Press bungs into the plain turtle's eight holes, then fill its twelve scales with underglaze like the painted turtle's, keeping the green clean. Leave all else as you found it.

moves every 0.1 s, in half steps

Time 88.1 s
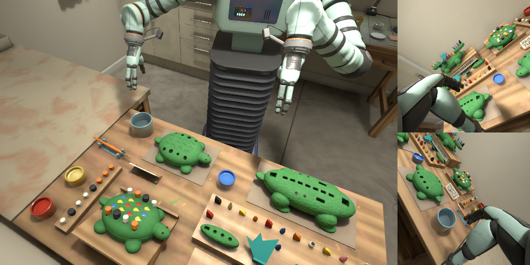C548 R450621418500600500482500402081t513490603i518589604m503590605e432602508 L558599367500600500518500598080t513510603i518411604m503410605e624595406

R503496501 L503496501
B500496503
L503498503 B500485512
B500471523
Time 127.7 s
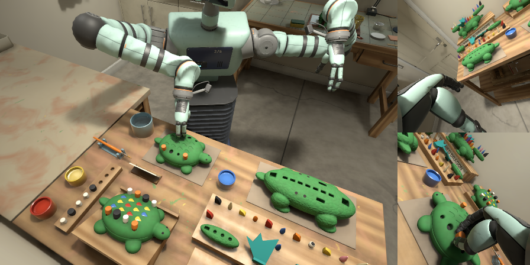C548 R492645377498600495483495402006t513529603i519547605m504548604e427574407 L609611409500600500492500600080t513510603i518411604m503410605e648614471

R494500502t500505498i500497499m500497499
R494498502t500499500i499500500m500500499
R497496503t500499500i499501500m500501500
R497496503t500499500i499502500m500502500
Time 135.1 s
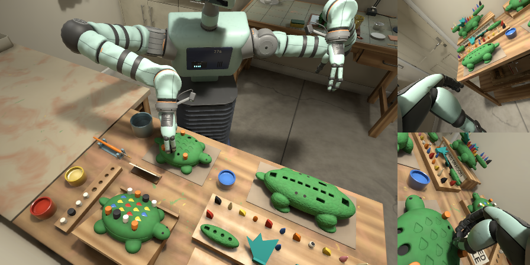C548 R484642359499600495500495400009t513528605i521549605m506551604e416579410 L609611409500600500492500600080t513510603i518411604m503410605e648614471

R496514501t503520492i497489496m499492497
R496518501t503526488i497487495m499489496
R496524501
R496528501i497486494m500488495
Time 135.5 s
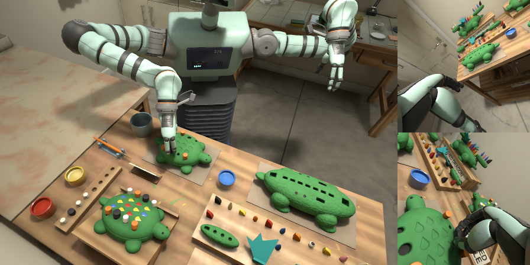C548 R484643359499600494500494400007t514531604i521549605m505552605e416580410 L609611409500600500491500600080t513510603i518411604m503410605e648614471

R496526501i496487495
hold
hold
R496510501t501518493i497490497m499491497
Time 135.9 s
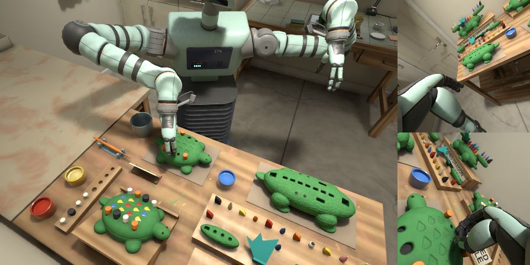C548 R484644359499600494500494400007t515531604i521549605m506552604e416580410 L609611409500600500492500600080t513510603i518411604m503410605e648614471

R494500502t500506498i499497499m500497499
R494498502t500499500i501500500m501500500
R496498501t500499500i500501500m501501500
Rt500499500i500502500m500502500
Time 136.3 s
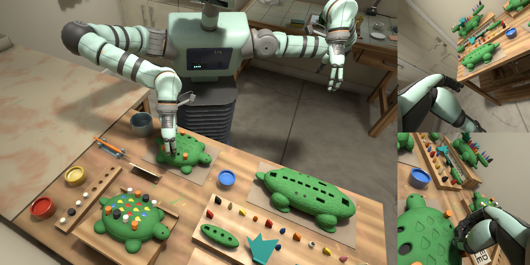C548 R484644359499600495500495400011t515528604i522551606m506554605e416580410 L609611408500600500491500600080t513510603i518411604m503410605e648614471

R497494503t500499500i500502500m500503500
R497482503t499495500i500507499m500506500
R497470505t498492500i500508499m500507500
R497474518506502498500i499507499m500504500
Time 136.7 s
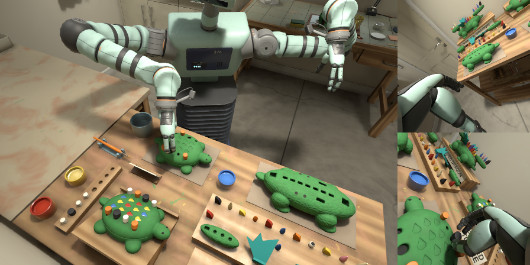C548 R483640360499600496500496400024t514523604i522558605m506560605e415578411 L609611408500600500492500600080t513510603i518411604m503410605e648614471

R496484530510500497500i499503500m500500501e497486511
R498498521506500498500
R498510507
R496520499502500499500t499500500i499499500
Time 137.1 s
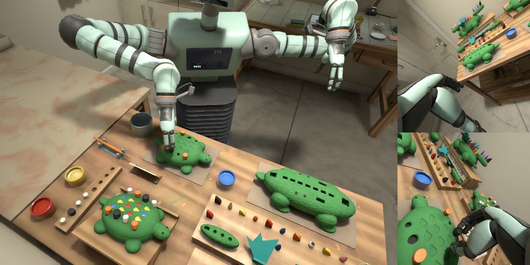C548 R483640363500600499500499400026t513520604i521559605m506558604e415577413 L609610409500600500491500600080t513510603i518411604m503410605e648614471

R494528500
R494528500
Ri500501501
hold
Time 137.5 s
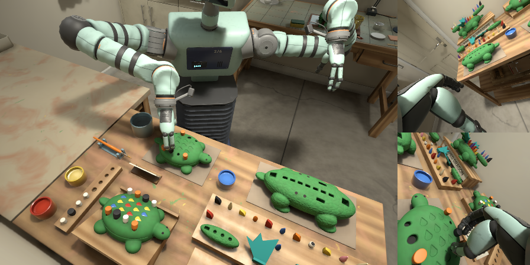C548 R483641363501600498500498400024t513520604i520557604m505556604e414578412 L609611409500600500491500600080t513510603i518411604m503410605e648614471

Rm500504502
R495516504i500502502
R497506505m500505502
R499496504t500502500i500500501m500501501
R499486502t500503500m500499500
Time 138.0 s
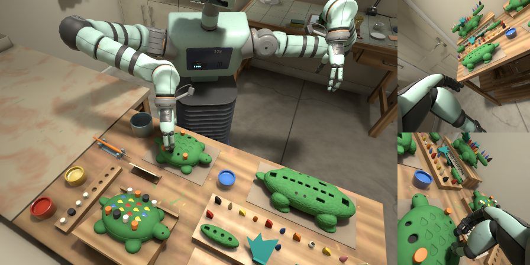C548 R483641363500600499500499400026t513520604i520558606m505559605e414578412 L609611408500600500492500600080t513510603i518411604m503410605e648614471

R496476499t501512497i499495498m500493498
R481474493500494500500t502521494i499490497m499489496
R464476481498490501500t500499500i500499500m500500501
R443482466498484499500t499492502
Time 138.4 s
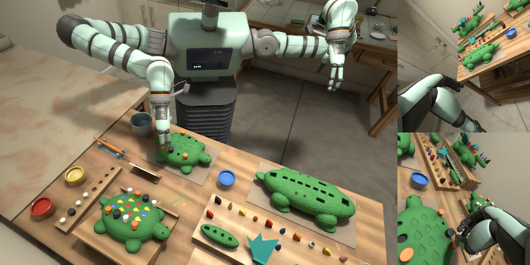C548 R479636361500600499504499400004t514534601i519552604m505551603e411578416 L609610409500600500492500600080t513510603i518411604m503410605e648614471

R424486453498478499500
R414488445498476499500m500502500
R412492444498474499500t500498501
R409494442496474499500
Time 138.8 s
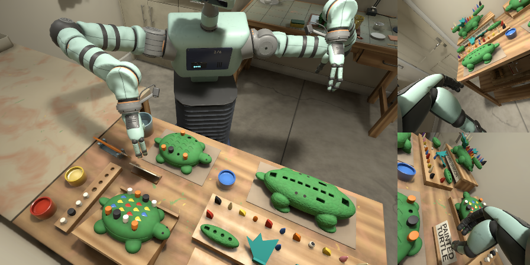C548 R461634349502600498522498402020t512523604i520556605m505556605e400584423 L609610408500600500492500600080t513510603i518411604m503410605e648614471

R409496442494474502500
R412504444496474501500e494516500
R412512444496474499500
R414522445496474499500
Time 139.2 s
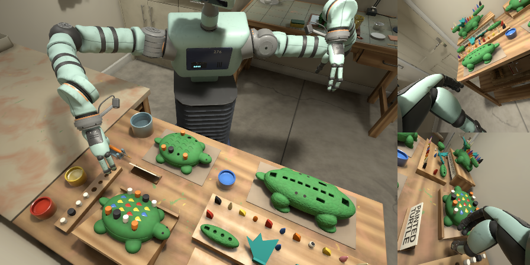C548 R441635335503600496541495409021t513523605i520556605m505556605e397588424 L609611408500600500492500600080t513510603i518411604m503410605e648614471

R419534448496476501500
R429540455494478502500
R445542468496482501500
R468534482498490501500
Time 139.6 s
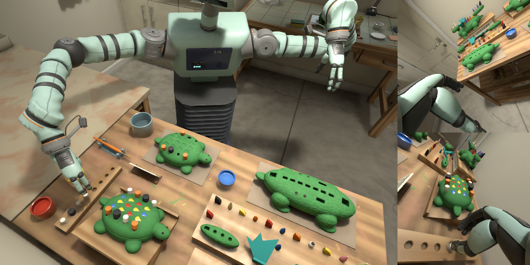C548 R426644325505600495555493417021t513523605i520556605m505556605e399597418 L609611408500600500492500600080t513510603i518411604m503410605e648614471

R488524493
R496510499
hold
hold
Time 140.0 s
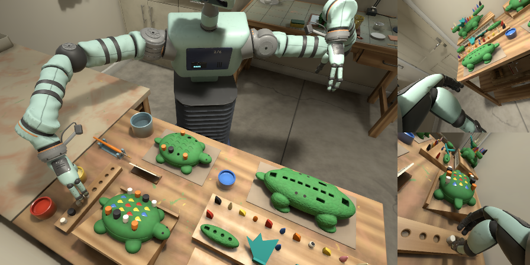C548 R424648324504600494556493418021t513523605i520556605m505556605e400600417 L609611408500600500492500600080t513510603i518411604m503410605e648614471

hold
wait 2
R503496503
hold
hold
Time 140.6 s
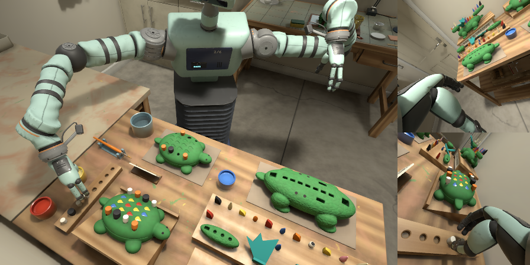C548 R424648324504600494556493417021t513523605i520556605m505556605e400599417 L609611408500600500492500600080t513510603i518411604m503410605e648614471

R501498502
hold
R501498502t500504500i500498500m500498500
R501508502t500506500i500495500m500496500
R501518502t500506500m500496500
R501522502t500505500i500495500m500495500
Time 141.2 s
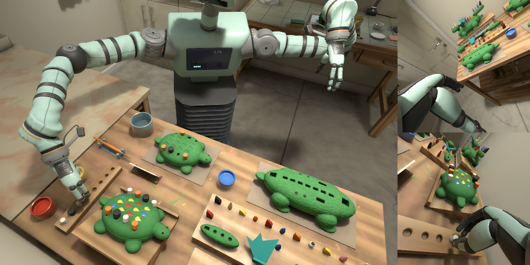C548 R424651323504600495556493418011t513528605i520551605m505552605e400601416 L609611408500600500492500600080t513510603i518411604m503410605e648614471

R501520502t500505500i500495500m500495500
R499512502t500505500i500495500m500495500
Rt500501500i500499500m501500500
Rt501507498i499498499m500499499
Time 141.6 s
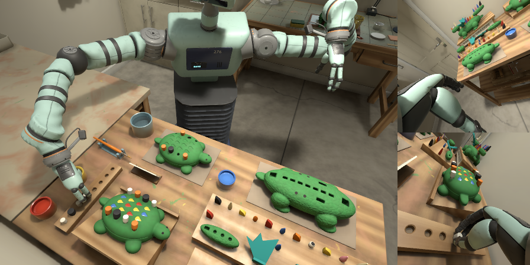C548 R424653323504600494556493418007t513529605i520549606m506550606e400602416 L609611409500600500492500600080t513510603i518411604m503410605e648614471

R501498502t501512496i499496498m500496498
R501488502t501514494i499494497m499494497
R501474502
R503452503t501513495i498492498m499492497
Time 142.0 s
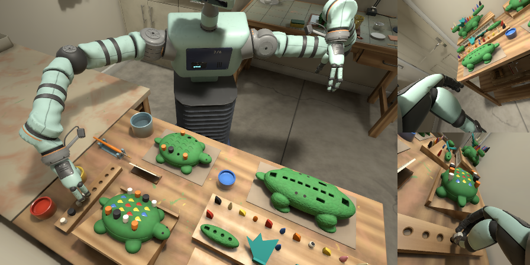C548 R424650323504600495556493418004t513532604i520549605m505549605e400601416 L609611408500600500492500600080t513510603i518411604m503410605e648614471

R510436507498502501500e505466503
R530434519498510501500m500493497e499456511
R549438528500518500500e495462520
R567448538500522500500e497464518
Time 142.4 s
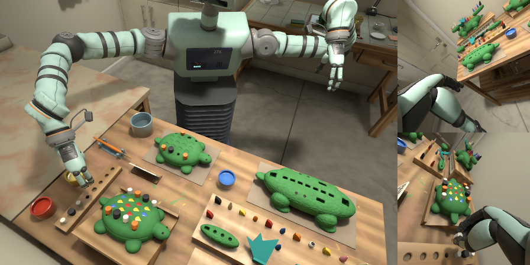C548 R432636328503600493548493412004t513531604i520548606m505549605e399593420 L609611408500600500491500600080t513510603i518411604m503410605e648614471

R578458543500526500500
R585470545502528499500
R588480546502530499500
R588490546499530498500
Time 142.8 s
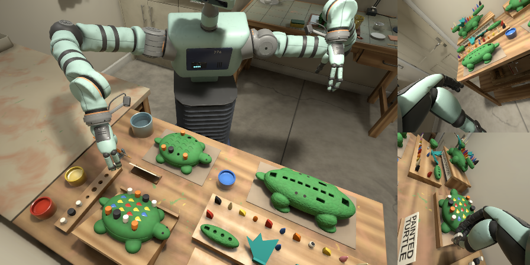C548 R451631337501600493528493404004t513531604i520548606m505549605e400585423 L609611408500600500491500600080t513510603i518411604m503410605e648614471

R588496546499530498500
R588498548502532499500
R590500548502532499500e550468465
R588506546499530498500e560466462
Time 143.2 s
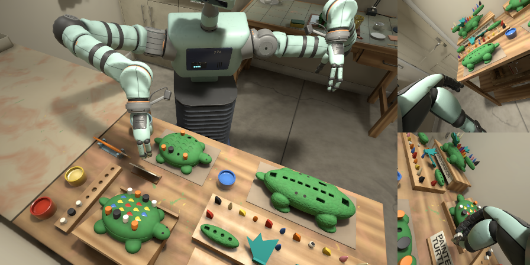C548 R471632347500600492505492400004t513531604i520548606m505549605e407579418 L609611408500600500491500600080t513510603i518411604m503410605e648614471

R585510545499530498500
R576512541501526498500
R562514535502522499500
R542512524500516500500
